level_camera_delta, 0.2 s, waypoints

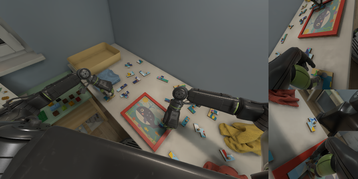R 208 570 146, -5 100 1, -28 -1 -96, 1, tips 15 34 125, 16 57 126, 6 44 71, -10 40 63, -22 40 56. L -185 558 356, 1 100 0, -100 1 3, 14, tips 15 -26 124, 15 -67 125, 6 -44 74, -10 -40 66, -22 -39 60. Base. Camera 605, 0 81 59, 100 0 0

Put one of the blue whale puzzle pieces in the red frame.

R500500500499500499499t501504499i501496499m500500500r500500501l501500501 L500502500500500500501t500500500i501501500m500499500r500500500l500500500 B500500500
